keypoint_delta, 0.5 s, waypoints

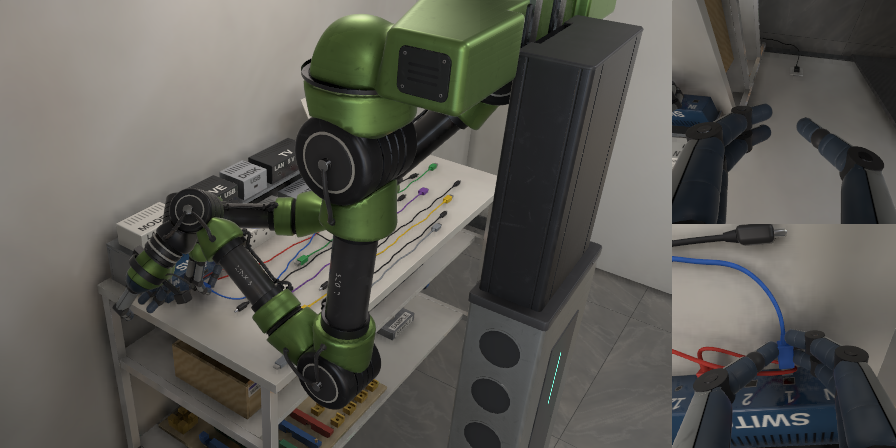R -262 951 1304, -7 100 5, -59 1 -81, 8, tips 0 -13 144, 12 9 146, -12 14 146. L -330 793 1012, -35 90 25, -58 0 -82, 24, tips 0 21 145, 12 -20 147, -12 -20 147. Base. Camera 1764, 2 51 86, 100 -3 0

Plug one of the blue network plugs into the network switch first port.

R494501510495501483504499495t500518492i500486494m500483494 L500500500498500496503500503t500500500i500500500m500500500
